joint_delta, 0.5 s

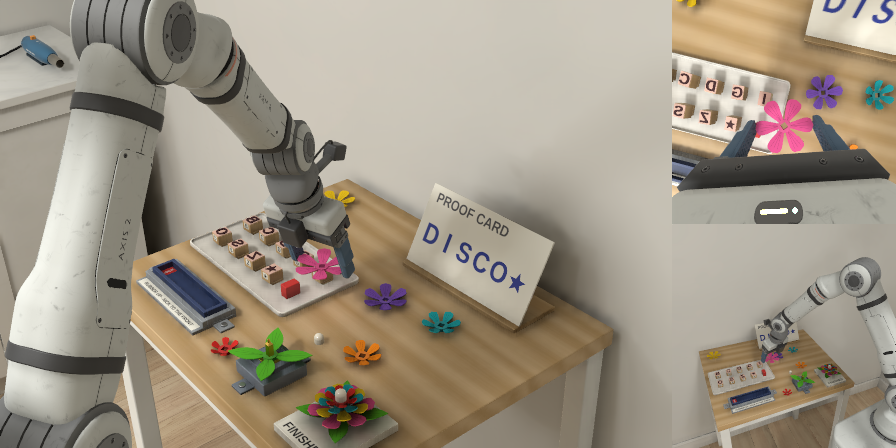R joints -24 28 109 -8 24 19, 586 221 77, 31 7 -95, 22 -98 0, 81. Torso joints 414. Base. Camera -172 -665 810, 58 65 -50, 73 -68 -4

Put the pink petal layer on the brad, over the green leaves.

R538387672727449035499 B500500500
